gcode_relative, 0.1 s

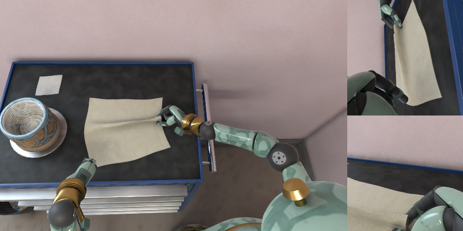R 484 198 969, -7 73 -68, 99 11 2, 0, tips 15 34 102, 14 47 103, 5 38 53. L 303 422 1033, 33 48 -81, -82 57 0, 33, tips 13 -8 104, 13 -70 106, 5 -36 62. Camera 110 199 1774, 44 -6 -90, -3 -100 5

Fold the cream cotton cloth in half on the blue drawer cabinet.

T1 G91 G1 X1.0 Y-0.2 Z1.4
T1 M100 (thumb) -0.3 1.4 -0.7
T2 G91 G1 X0.0 Y0.0 Z0.0 A0.0 B0.0 C0.0 S32.8
